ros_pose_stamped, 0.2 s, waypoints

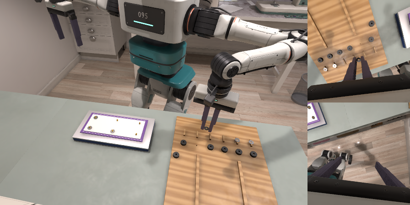R 299 -329 230, 0 0 -100, 0 -100 0, 128. L 294 394 69, 0 0 -100, 16 -99 0, 16. Base. Camera 766 479 587, -61 -42 -67, -57 82 0
right_pose: {position: {x: 0.2991, y: -0.3292, z: 0.2299}, orientation: {x: -1.000, y: 0.001, z: 0.000, w: 0.000}}
right_gripper: {position: 0.1280}
left_pose: {position: {x: 0.2942, y: 0.3941, z: 0.0685}, orientation: {x: -0.997, y: -0.081, z: -0.001, w: 0.001}}
left_gripper: {position: 0.0164}
base: {forward: 0.0000, left: 0.0000, turn_left: 0.000}

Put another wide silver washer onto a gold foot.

right_pose: {position: {x: 0.2994, y: -0.3295, z: 0.2296}, orientation: {x: -1.000, y: 0.001, z: 0.000, w: 0.000}}
left_pose: {position: {x: 0.3145, y: 0.3505, z: 0.0775}, orientation: {x: -0.997, y: -0.081, z: 0.001, w: 0.000}}
left_gripper: {position: 0.0115}
base: {forward: -0.0002, left: 0.0000, turn_left: 0.000}
